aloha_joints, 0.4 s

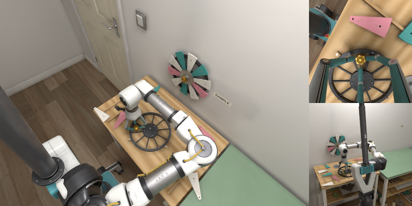R joints 110 21 -89 110 -83 92 -92, 430 42 33, 0 0 -100, 100 2 0, 36, tips 0 -25 199, 21 12 200, -21 12 200. Torso joints 183. Camera 223 -313 867, 40 39 -83, 71 -71 1
[1.917, 0.368, -1.550, 1.920, -1.446, 1.600, -1.609, 0.21, 0.000, -0.025, 0.199, 0.021, 0.012, 0.200, -0.021, 0.012, 0.200, 0.183]

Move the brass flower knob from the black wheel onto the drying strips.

[1.890, 0.371, -1.570, 1.934, -1.486, 1.576, -1.609, 0.21, 0.000, -0.025, 0.199, 0.022, 0.012, 0.200, -0.022, 0.012, 0.199, 0.183]
